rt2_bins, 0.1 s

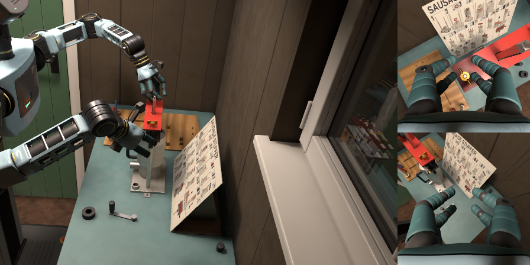R 534 -290 1219, 46 54 -71, 76 -64 0, 28, tips 19 -22 131, 19 22 131, -19 22 131, -19 -23 131. L 558 156 1127, 50 -26 -83, -49 -87 -2, 25, tips 19 21 131, 19 -20 131, -19 -21 131, -19 22 131. Base. Camera 571 -1144 1870, 11 82 -57, 99 -4 13

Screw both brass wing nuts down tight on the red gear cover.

0 128 128 128 128 128 128 190 128 128 128 128 128 128 128 128 128 128 128 128 128 128 131 128 128 128 197 128 128 128 128 128 128 128 128 128 128 128 128 128 128 128
